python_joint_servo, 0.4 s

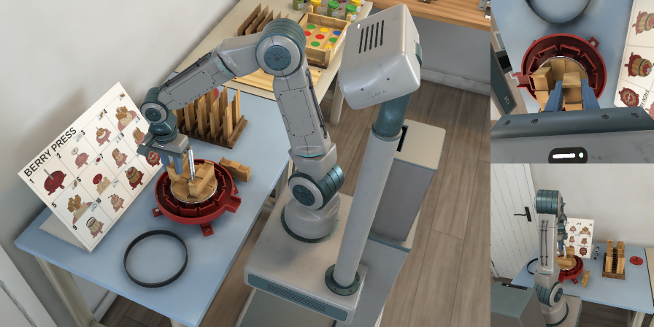R joints 15 14 27 117 -6 55 -75, 450 67 175, -7 0 -100, 100 1 -7, 27. Torso joints 456. Base. Camera -95 795 1146, 28 -62 -73, -91 -40 0
arm.servo_j([0.254, 0.236, 0.473, 2.045, -0.111, 0.962, -1.301])
arm.gripper.move(0.027)
torso.move(0.456)
base.move(0.000, 0.000, 0.000)

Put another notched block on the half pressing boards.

arm.servo_j([0.245, 0.246, 0.467, 2.071, -0.115, 0.928, -1.260])
arm.gripper.move(0.000)
base.move(0.000, 0.000, -0.001)
